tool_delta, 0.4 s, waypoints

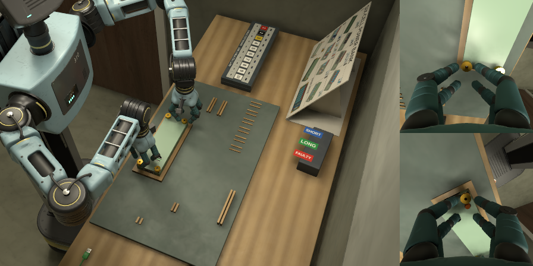R -178 1130 756, 0 100 0, -66 0 75, 26, tips 18 -21 131, 19 21 131, -19 20 131, -19 -20 131. L -49 1133 928, 0 100 0, -98 0 22, 26, tips 19 21 131, 19 -21 131, -19 -18 131, -19 18 131. Base. Camera 1199, 0 80 60, 100 0 0

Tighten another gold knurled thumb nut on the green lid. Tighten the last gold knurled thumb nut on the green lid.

R509516500500500386499t500500500i500500500m500500500r500500500 L510517500500500378499t500499500i500500500m500498501r500502500 B500500500
